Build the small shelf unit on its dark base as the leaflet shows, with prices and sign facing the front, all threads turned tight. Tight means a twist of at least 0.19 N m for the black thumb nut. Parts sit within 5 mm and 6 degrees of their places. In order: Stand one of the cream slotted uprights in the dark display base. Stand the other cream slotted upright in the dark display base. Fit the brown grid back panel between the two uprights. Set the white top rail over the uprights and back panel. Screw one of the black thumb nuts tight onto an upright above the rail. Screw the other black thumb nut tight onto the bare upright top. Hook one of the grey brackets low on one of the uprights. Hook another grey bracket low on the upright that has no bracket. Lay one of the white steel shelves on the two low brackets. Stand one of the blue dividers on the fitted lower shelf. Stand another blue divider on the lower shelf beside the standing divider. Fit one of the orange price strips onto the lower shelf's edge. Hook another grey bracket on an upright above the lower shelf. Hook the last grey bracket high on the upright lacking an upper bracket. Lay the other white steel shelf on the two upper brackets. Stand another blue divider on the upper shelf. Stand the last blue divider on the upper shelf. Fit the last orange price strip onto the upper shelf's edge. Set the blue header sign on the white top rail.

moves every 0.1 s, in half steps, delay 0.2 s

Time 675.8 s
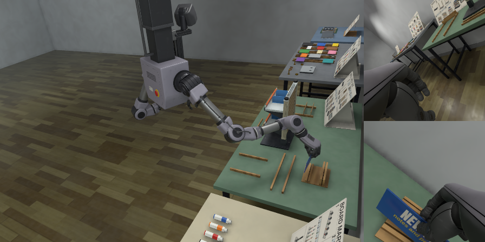C529 R654745565501600499587499451000t515541623i521553625m505551625r488543555l472540551e550704567 L499752754516596522411524461027t515474624i522432625m505433625r489460566l473462559e403720690

R515424573500498500500
R513422577500496500500
R511424577
R509426577500498500500
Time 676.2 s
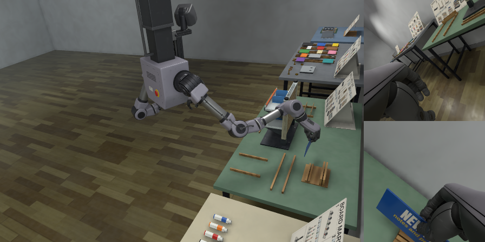C529 R657729580501600500588499453000t515541623i521553625m505551625r488543555l472540551e556703576 L499752754516596522411524461027t515474624i522432625m505433625r489460566l473462559e403720690

R509430579500498500500
R506430585500496498500
R506434585
R504434584
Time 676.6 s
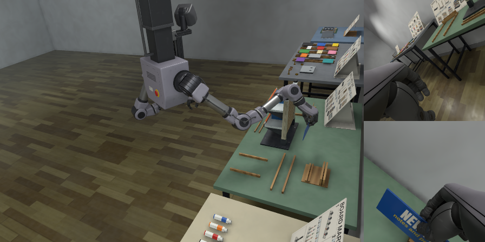C529 R659713597502600500589498455000t515541623i521553625m505551625r488543555l472540551e563700591 L499752754516596523411524461027t515474624i522432625m505433625r489460566l473462559e403720690

R504436584500498500500
R504436584498498498500
R502434586498496496500
R500436586
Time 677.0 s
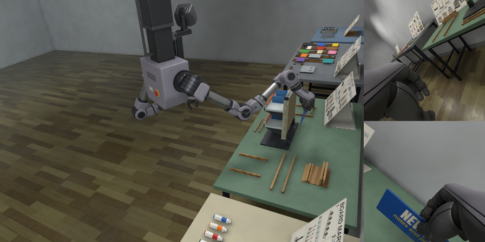C529 R660699615503600500590497456000t515541623i521553625m505551625r488543555l472540551e568694608 L499752754516596523411524461027t515474624i522432625m505433625r489460566l473462559e403720690

R498434586498498496500
R498434586498498496500
R492438588498498496500
R488442589496498498500
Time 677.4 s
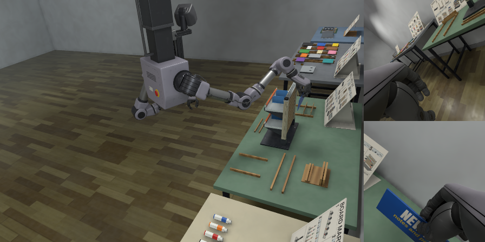C529 R660685633506600498590494458000t515541623i521553625m505551625r488543555l472540551e570685625 L499752754516596523411524461027t515474624i522432625m505433625r489460566l473462559e403720690

R484454583496498498500
R480462579498496498500
R481478565
R485488547
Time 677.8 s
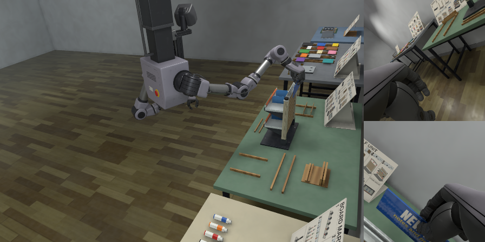C529 R658674651508600496591491459000t515541623i521553625m505551625r488543555l472540551e569675639 L499752754516596523411524461027t515474624i522432625m505433625r489460566l473462559e403720690

R490496525
hold
hold
hold
